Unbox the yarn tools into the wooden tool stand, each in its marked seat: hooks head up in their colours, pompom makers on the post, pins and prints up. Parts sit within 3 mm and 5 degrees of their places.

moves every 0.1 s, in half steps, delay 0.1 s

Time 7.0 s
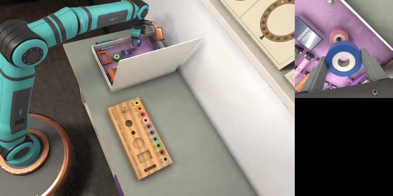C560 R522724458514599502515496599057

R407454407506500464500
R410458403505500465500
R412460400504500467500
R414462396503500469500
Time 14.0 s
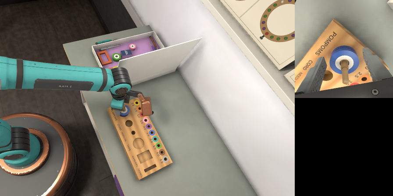C560 R505723354511599502515497599065

R395486562509500456491
R400484572507500459500
R408482579506500464500
R418480590507500469500
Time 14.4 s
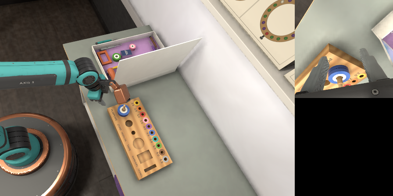C560 R488721364536593505513490599056

R426478600507498474500
R442478612506498483500
R460480624
R484486631501500506500
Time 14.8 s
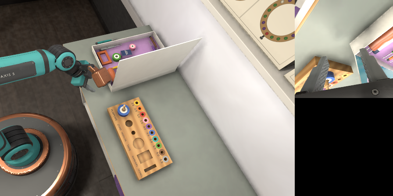C560 R475718380551586508511485598056

R508494635498500518500
R531506631496500528500
R550516623495500537500
R565524611495500542500
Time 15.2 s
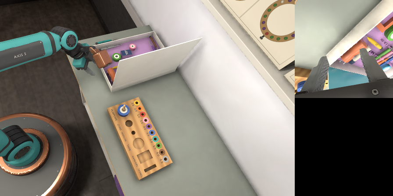C560 R474716402545589507512486598056

R572530600493500545500
R575536592493500545500
R576542586494500543500
R568544580495500537500
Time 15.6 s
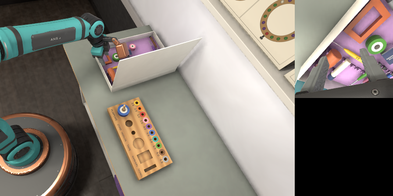C560 R485721420521598503515494599056

R557542571498500529500
R540534560499500521500
R527524548
R515514533500500504500
